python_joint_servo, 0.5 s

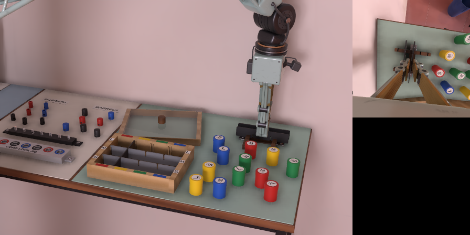R joints -40 62 72 0 46 50, 766 621 45, 0 0 -100, -17 -98 0, 12. Torso joints 166. Base. Camera 677 -787 740, -11 89 -43, 99 13 2
arm.servo_j([-0.701, 1.081, 1.257, -0.001, 0.807, 0.875])
arm.gripper.move(0.012)
torso.move(0.166)
base.move(0.000, 0.000, 0.000)

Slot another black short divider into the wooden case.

arm.servo_j([-0.701, 1.082, 1.258, -0.001, 0.805, 0.875])
arm.gripper.move(0.000)
